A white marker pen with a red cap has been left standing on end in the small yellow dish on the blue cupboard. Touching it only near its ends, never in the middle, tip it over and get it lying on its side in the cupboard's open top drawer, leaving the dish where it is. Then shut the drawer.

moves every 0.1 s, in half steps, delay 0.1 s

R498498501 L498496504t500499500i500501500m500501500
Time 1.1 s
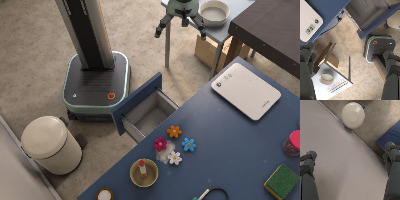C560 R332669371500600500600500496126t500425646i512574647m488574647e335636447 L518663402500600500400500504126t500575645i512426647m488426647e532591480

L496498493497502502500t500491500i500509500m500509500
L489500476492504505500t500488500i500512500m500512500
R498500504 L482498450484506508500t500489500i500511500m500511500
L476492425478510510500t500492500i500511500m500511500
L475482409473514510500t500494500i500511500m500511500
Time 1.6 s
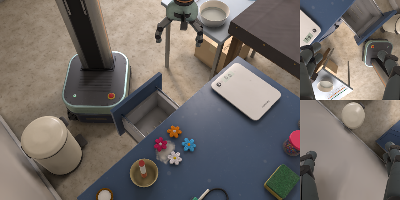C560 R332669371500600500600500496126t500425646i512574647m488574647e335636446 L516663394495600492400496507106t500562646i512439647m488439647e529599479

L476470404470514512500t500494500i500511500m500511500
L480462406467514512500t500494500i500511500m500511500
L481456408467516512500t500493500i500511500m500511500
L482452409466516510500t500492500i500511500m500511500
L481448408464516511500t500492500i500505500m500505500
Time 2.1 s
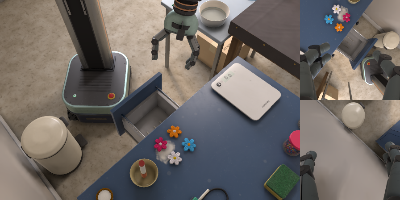C560 R332669371500600500600500496126t500425646i512574647m488574647e335636447 L509654366480591465404488525076t500551646i512458647m488458647e518613465

L481448410466516510500t500491500i500505500m500505500
L478446410464516511500t500491500i500504500m500504500
L476446411463514509500t500491500
L474446412465514508500t500498499i500505499m500505499
L474444415465514508500t500488498i500513498m500513498
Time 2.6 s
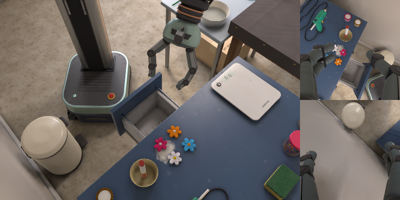C560 R332669371500600500600500496126t500425646i512574647m488574647e335636447 L504641343467576444409490540059t500539646i512463647m488463647e512615454

L470442417465512508500t500495499i500503499m500503499
L470444420465512508500t500500501i500496500m500496500
L468444423467510507500t500504501
L472452437473508506500i500496501m500496501
L478462455479506504500
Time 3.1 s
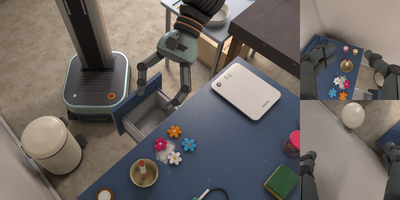C560 R332669371500600500600500496126t500425646i512574647m488574647e335636447 L496626319454552429415498553055t500537646i512464646m488464646e501612436

L488478477487502501500
hold
hold
hold
hold
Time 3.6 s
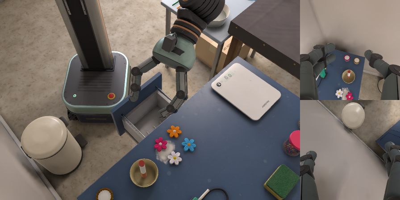C560 R332669371500600500600500496126t500425646i512574647m488574647e335636447 L495623316453548426416500554055t500537646i512464647m488464647e499611434

R498498501 L497498502
L497496502
L493494504
hold
hold
hold
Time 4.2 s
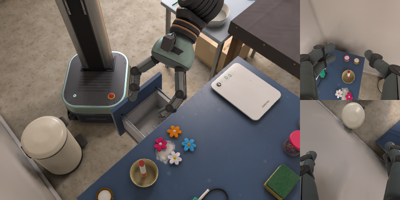C560 R332669371500600500600500496126t500425646i512574647m488574647e335636447 L494623316453548426416500554055t500537646i512464647m488464647e499612434

hold
R499504503 L498502504
R499512503e501512497 L498510504e497510495
R498522504e500524496 L498522504e497522495
R497532502e500534496 L498532504e497534495
R498540501e498538497 L498538501e497538495
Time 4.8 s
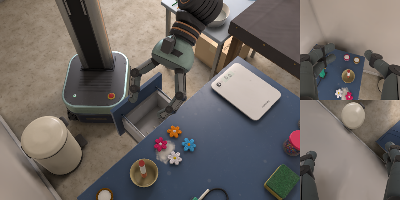C560 R332672371500600500600500496126t500425646i512574647m488574647e335640447 L494627316453548426416500554055t500537646i512464647m488464647e499616434

R498548501e499542498 L498546501e497542495
R499552503e500544500 L498550504e495544496
R498546501e499542498 L498544504e496542498
R498540501e501540497 L498538504e497540495
R498536501e500540496 L498536504e497538495
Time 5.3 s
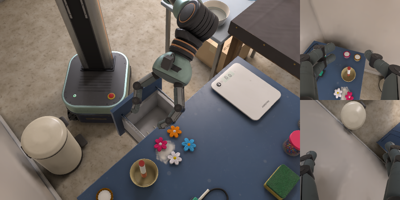C560 R332685371500600500600500496126t500425646i512574647m488574647e335652447 L494639316453548426416500554055t500537646i512464647m488464647e499628434

R498540504e499540498 L498540504e497540495
R498540504e499540498 L498538504e497538495
R498536501e500538496 L497536502e497536495
R498538501e500538496 L497538502e497538495
R499538503e501540497 L499538503e497538495
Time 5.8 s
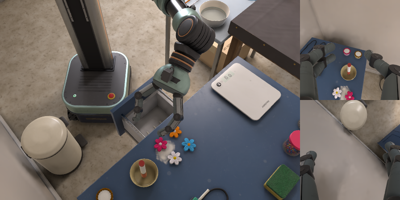C560 R332696371500600500600500496126t500425646i512574647m488574647e335663447 L494650316453548426416500554055t500537646i512464647m488464647e499639434

R499538503e501540497 L499536503e497538495
R499540503e501540497 L499538503e497540495
R498538501e500540496 L498536504e497538495
R498540501e499540498 L498540504e497540495
R498538501e498540497 L498536504e497538495
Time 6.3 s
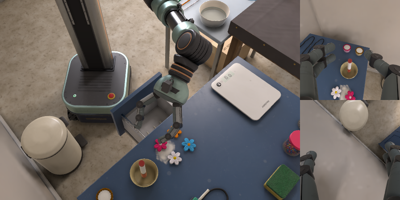C560 R332707371500600500600500496126t500425646i512574647m488574647e335674447 L494661316452548426416500554055t500537646i512464647m488464647e499650434

R498540504e499540498 L497538502e497540495
R498538504e499540498 L498536501e497538495
R499540503e501540497 L499540503e497540495
R498540501e501540497 L498538504e498540497
R498542501e501540497 L498540504e498542497
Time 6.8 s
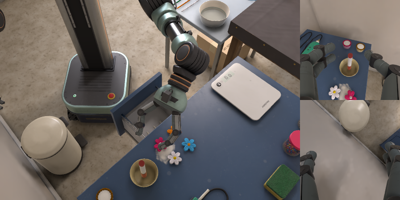C560 R332717371500600500600500496126t500425646i512574647m488574647e335683447 L494671316453548426416500554055t500537646i512464647m488464647e499658434

R498540501e501542497 L499538503e497540495
R499538503e501540497 L498536501e497540495
R499534503e500540496 L497532502e498538494
R499528503e500536496 L498526504e498536494
R498516501e498524494 L499516503e500524496
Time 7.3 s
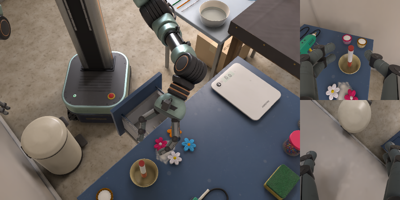C560 R332728371500600500600500496126t500425646i512574647m488574647e335696447 L494682316452548426416500554055t500537646i512464647m488464647e499671434

R498506501
hold
L498498504
hold
hold
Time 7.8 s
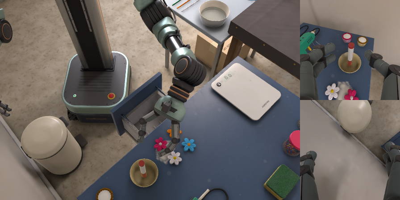C560 R332729371500600500600500496126t500425646i512574647m488574647e335697447 L494684316453548426416500554055t500537646i512464647m488464647e499673434

L493512497500502500500t500496500i500503500m500503500
L488526489500504500500t500488500i500512500m500512500
L483534480500504500500t500488500i500512500m500512500
L480532477500504500500t500497499i500502499m500502499
L478528476500504500500t500492498i500506499m500506499
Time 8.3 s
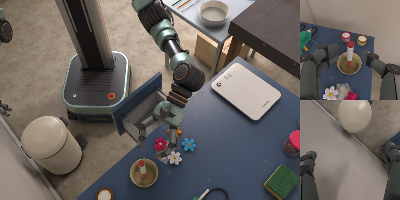C560 R332730371500600500600500496126t500425646i512574647m488574647e335697447 L492690313451548427417500556035t500526646i512474647m488474647e495671430

L478522476500504500500t500497500i500502500m500502500
L482516479500504500500t500493498i500506499m500506499
L485512484t500501501i500501501m500501501
L490506492
hold
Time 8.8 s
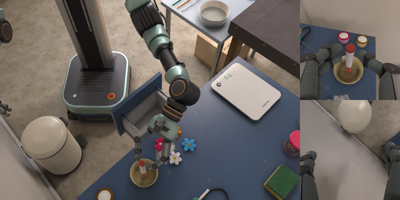C560 R332730371500600500600500496126t500425646i512574647m488574647e335697447 L487695307448548429419499559028t500522645i512477646m488477646e490667423

hold
L498496504t500496500i500505500m500505500
Lt500495500i500506500m500506500
Lt500494500i500506500m500506500
Lt500495500i500506500m500506500
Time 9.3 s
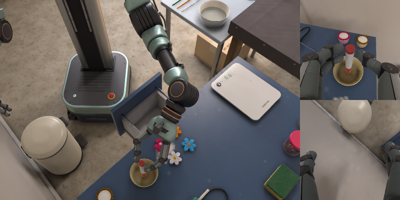C560 R332730371500600500600500496126t500425646i512574647m488574647e335697447 L487695307448548429419500559020t500519646i512482647m488482647e490667423

Lt500495500i500506500m500506500
Lt500495500i500506500m500506500
Lt500499499i500502499m500507499
Lt500496498i500504498m500503498
Lt500491496i500507497m500506497
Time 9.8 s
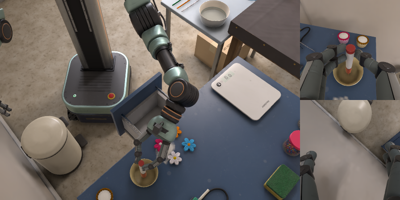C560 R332730371500600500600500496126t500425646i512574647m488574647e335697447 L487695307448548429419500559013t500517646i512486647m488487648e490667424

Lt500486494i500510496m500508496
Lt500486494i500510496m500509496
hold
Lt500487495m500509496
hold
hold
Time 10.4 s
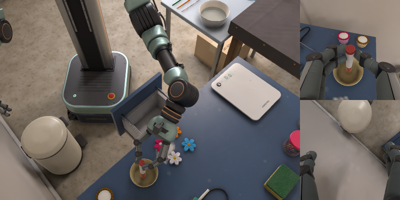C560 R332730371500600500600500496126t500425646i512574647m488574647e335697447 L487695307448548429419499559010t500515645i512487647m488487646e490667424

hold
hold
L499496503
L500494504
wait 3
L494480506500506496500
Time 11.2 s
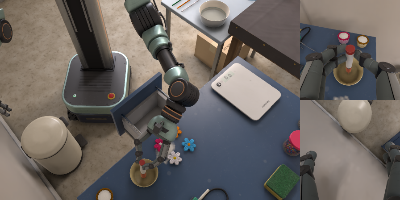C560 R332730371500600500600500496126t500425646i512574647m488574647e335697447 L487695307448548429419500559010t500515645i512487647m488487646e490667424

L488460510500510488500
L480438520500516481500
L471428533500520478500
L465434546504524476500
L463456557507524474500
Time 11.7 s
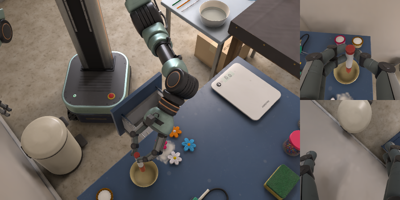C560 R332730371500600500600500496126t500425646i512574647m488574647e335697447 L484684310447554435426509567010t500514645i512487647m488487646e491667424

L462486567512524474500
L462508574514524474500
L462528581515524476500
L465542582515522476500
L470554579515522476500
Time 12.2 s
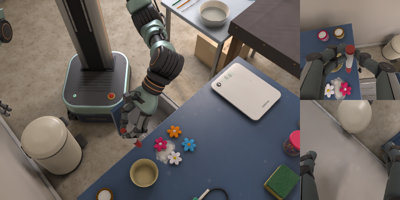C560 R332730371500600500600500496126t500425646i512574647m488574647e335697447 L474684331451574454447517583010t500514645i512487647m488487646e491675430

L476562574514520474500
L486568571514520474500
L494566561511518476500
L500554545507514481500
L504538528506508487500
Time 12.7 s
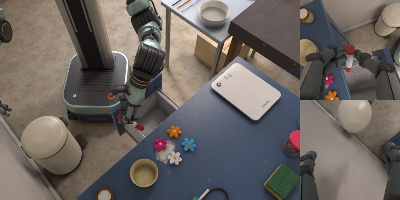C560 R332730371500600500600500496126t500425646i512574647m488574647e335697447 L470701349462588470466517592010t500514645i512487647m488487646e489685439

L503516515503504493500
hold
hold
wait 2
L500498500
hold
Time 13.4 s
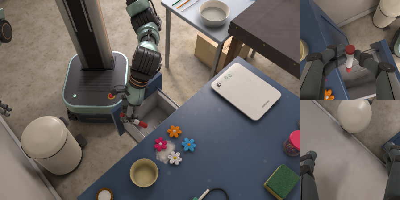C560 R332730371500600500600500496126t500425646i512574647m488574647e335697447 L471705351465590473469517594010t500514645i512487647m488487646e489686439

L500498500
hold
hold
hold
L504514509501502494500
L509532518502506489500
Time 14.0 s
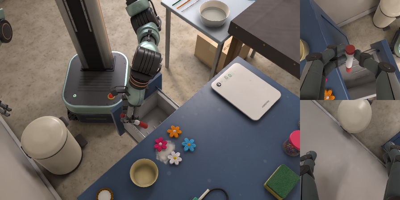C560 R332730371500600500600500496126t500425646i512574647m488574647e335697447 L471705351466590473469517594010t500514645i512487647m488487646e489686440

L517552527504510483500
L524568534503514479500
L532578539504516476500
L536580538504516473500
L540576536503516472500
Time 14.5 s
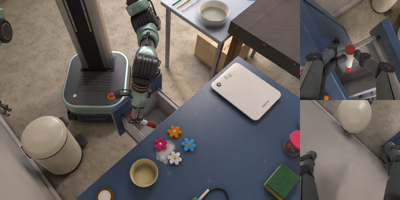C560 R332730371500600500600500496126t500425646i512574647m488574647e335697447 L478722359479596479483518597010t500514645i512487647m488487646e488692448

L539574535503516472500
L540576533503516472500
L541576531503516472500
L545578521505518471500
L547572510502518470500
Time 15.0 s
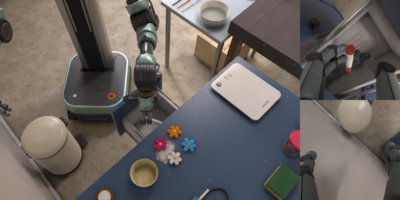C560 R332730371500600500600500496126t500425646i512574647m488574647e335697447 L489743367501599483502517599010t500514645i512487647m488487646e486697455

L546572501502518470500
L543572496501520468500
L537566491499520469500
L535562487501520468500
L534552478501520468500
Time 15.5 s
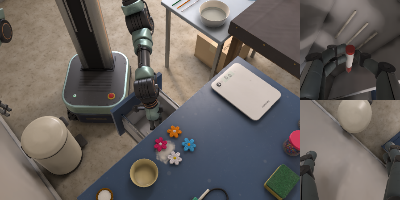C560 R332730371500600500600500496126t500425646i512574647m488574647e335697447 L501763366525595483523511597010t500514645i512487647m488487646e479699454

L537540469502520470500
L538530466501516476500
L535524466501514483500
L530520476502510489500
L527516483503508493500
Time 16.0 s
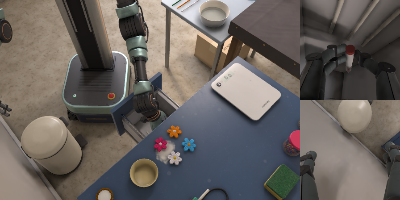C560 R332730371500600500600500496126t500425646i512574647m488574647e335697447 L511773357542589480540502592010t500514645i512487647m488487646e475694443

L520514490500506496500
L516512495499506498500
L512512500501506497500
L510508501t500490496i500508497m500507498
Lt500497499i500503499m500502499
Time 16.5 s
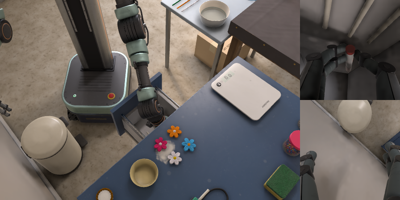C560 R332730371500600500600500496126t500425646i512574647m488574647e335697447 L516777355543588478544500590010t500514645i512487647m488487646e475691438

Lt500501500i500499500m500499500
Lt500502500i500498500m500498500
Lt500503500i500497500m500497500
Lt500504500i500496500m500496500
Lt500509500i500489500m500490500
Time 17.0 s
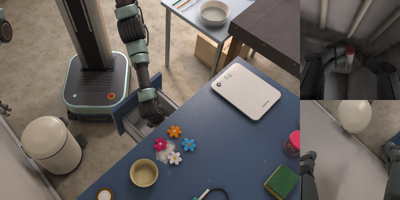C560 R332730371500600500600500496126t500425646i512574647m488574647e335697447 L517778355544587478545500589016t500518646i512484646m488485646e475690437

Lt500507500i500488500
Li500489500
Lt500502500i500495500
Li500501500
hold
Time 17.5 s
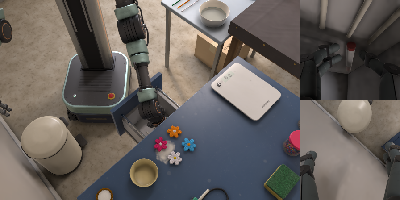C560 R332730371500600500600500496126t500425646i512574647m488574647e335697447 L517778355544587478545500589035t500526646i512472646m488475647e475690437

hold
hold
L492490505501500502500
L484482508503502501500
L470472517504502500500
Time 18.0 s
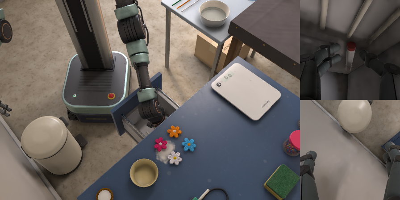C560 R332730371500600500600500496126t500425646i512574647m488574647e335697447 L516777355543588479545500590034t500526646i512475646m488475647e475691438

L461462525507502500500
L457454533508504502500
L461446535508504502500
L467428530507506503500
L475410521507506503500
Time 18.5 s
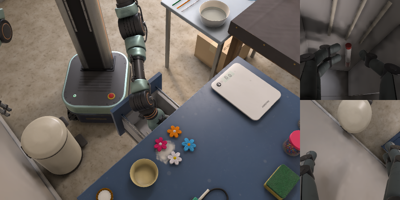C560 R332730371500600500600500496126t500425646i512574647m488574647e335697447 L506766363542589483548494588034t500526646i512475646m488475647e474699452

L475400513505506504500
L467400512502506506500
L451404517498508504500
L438414526495508503500
L428424536492506503500
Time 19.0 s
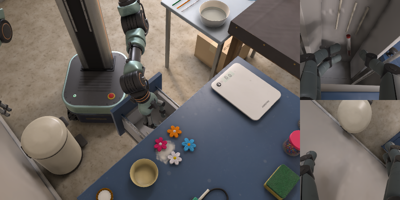C560 R332730371500600500600500496126t500425646i512574647m488574647e335697447 L498743366537591482553495585034t500526646i512475646m488475647e476701456

L424430544491506504500
L423440550491506504500
L422446557490506506500
L426462566493504507500
L430480576497504509500
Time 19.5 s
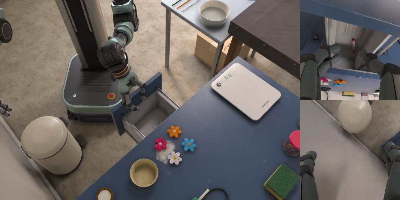C560 R332730371500600500600500496126t500425646i512574647m488574647e335697446 L476725379532590471559505581034t500526646i512475646m488475647e461708469

L443510582501504509500
L457538582504502507500
L479564571507500503500
L497578554505500497500
L509578537503500493500
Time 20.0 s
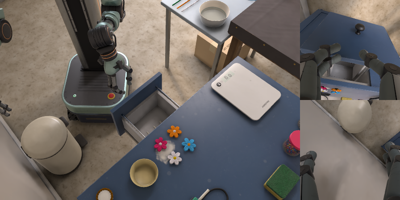C560 R332730371500600500600500496126t500425646i512574647m488574647e335697446 L465731398526592472560507580034t500526646i512475646m488475647e450709487

L516566521502498492500
L521538499499502491500
L525518484497504492500
L525504477497506492500
L525500477497506492500
